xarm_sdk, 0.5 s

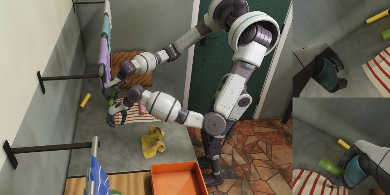R 776 -46 872, 1 0 -100, 98 -17 1, 25, tips 21 36 153, 30 81 154, 6 80 154. L 735 218 877, -1 0 -100, -100 -1 1, 29, tips 21 -33 153, 30 -83 154, 6 -83 154. Base. Camera 666 1351 1913, -7 -79 -60, -100 10 -1
right.set_servo_cartesian([775.6, -46.2, 871.9, 179.4, 0.2, 80.0])
right.set_gripper_position(177)
right.move_thumb(21.5, 35.5, 152.7)
right.move_index(30.2, 80.8, 154.5)
right.move_middle(5.6, 80.4, 154.2)
left.set_servo_cartesian([735.4, 217.9, 877.3, 179.2, 0.2, -89.7])
left.set_gripper_position(210)
left.move_thumb(21.4, -33.2, 153.0)
left.move_index(29.7, -83.1, 154.5)
left.move_middle(6.3, -82.9, 154.1)
base.move(0.0, 0.0, 0.0)

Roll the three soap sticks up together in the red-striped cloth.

right.set_servo_cartesian([671.7, -6.7, 867.2, 179.8, 0.2, 88.7])
right.set_gripper_position(71)
right.move_thumb(22.5, 44.5, 150.7)
right.move_index(30.1, 76.6, 153.2)
right.move_middle(5.7, 77.5, 153.2)
left.set_servo_cartesian([735.1, 217.7, 876.8, 179.2, 0.2, -89.7])
left.set_gripper_position(214)
left.move_thumb(21.5, -32.9, 153.0)
left.move_index(29.7, -83.6, 154.5)
left.move_middle(6.3, -83.2, 154.1)
base.move(0.1, 0.0, 0.0)
